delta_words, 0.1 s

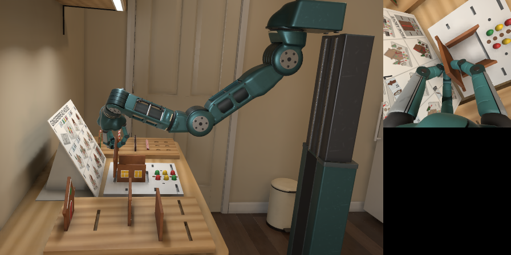R -259 366 1224, 1 91 43, 62 33 -71, 3, tips 0 -6 153, 14 8 152, -6 4 152. Base. Camera 513, 2 22 97, 100 -7 0

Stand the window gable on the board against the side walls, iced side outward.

R right 1 down 6 away 1 ccw 1 close 3t500514492i484491491m515491490 B500500500
